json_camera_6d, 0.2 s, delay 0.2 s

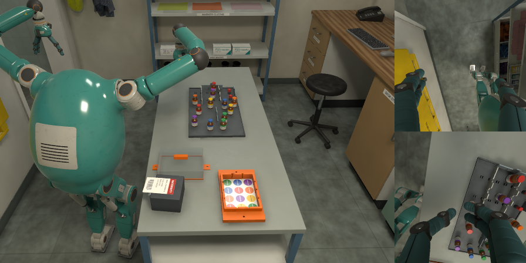R -79 -312 1634, 3 79 61, 94 -23 26, 14, tips 0 -16 145, 12 15 147, -12 15 147. L -803 -432 1636, 0 80 61, 98 11 -15, 126, tips 0 75 145, 12 -74 147, -12 -74 147. Base. Camera 1772, 0 -80 -61
{"right": {"position": [-0.079, -0.312, 1.634], "rotation": [-0.348, -0.564, 0.748, 0.937, -0.233, 0.260], "gripper": 0.014, "thumb": [0.000, -0.016, 0.145], "index": [0.012, 0.015, 0.147], "middle": [-0.012, 0.015, 0.147]}, "left": {"position": [-0.803, -0.432, 1.636], "rotation": [0.188, -0.596, 0.781, 0.982, 0.111, -0.151], "gripper": 0.126, "thumb": [0.000, 0.075, 0.145], "index": [0.012, -0.074, 0.147], "middle": [-0.012, -0.074, 0.147]}, "base": [0.000, 0.000, 0.000]}

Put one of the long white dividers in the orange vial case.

{"right": {"position": [-0.014, -0.302, 1.696], "rotation": [-0.095, -0.609, 0.788, 0.993, -0.109, 0.036], "gripper": 0.014, "thumb": [0.000, -0.017, 0.145], "index": [0.012, 0.015, 0.146], "middle": [-0.012, 0.015, 0.146]}, "left": {"position": [-0.803, -0.431, 1.636], "rotation": [0.188, -0.595, 0.782, 0.982, 0.111, -0.151], "gripper": 0.126, "thumb": [0.000, 0.075, 0.145], "index": [0.012, -0.074, 0.147], "middle": [-0.012, -0.074, 0.147]}, "base": [0.000, 0.000, 0.000]}
